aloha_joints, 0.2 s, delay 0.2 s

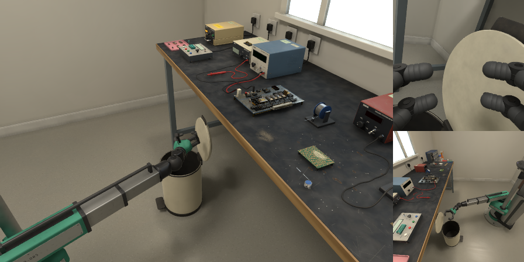R joints -65 144 155 84 -34 -14, 346 947 545, -15 99 -6, 93 16 32, 46, tips 18 -31 130, 18 31 131, -18 31 131, -18 -31 131. Torso joints 229. Camera 883 -155 1429, -33 75 -57, 92 39 -3
[-1.130, 0.144, 0.155, 1.468, -0.591, -0.241, 0.36, 0.018, -0.031, 0.130, 0.018, 0.031, 0.131, -0.018, 0.031, 0.131, -0.018, -0.031, 0.131, 0.229]

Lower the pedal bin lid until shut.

[-1.053, 0.171, 0.182, 1.855, -0.824, -0.529, 0.37, 0.018, -0.031, 0.130, 0.018, 0.031, 0.131, -0.018, 0.031, 0.131, -0.018, -0.031, 0.131, 0.229]
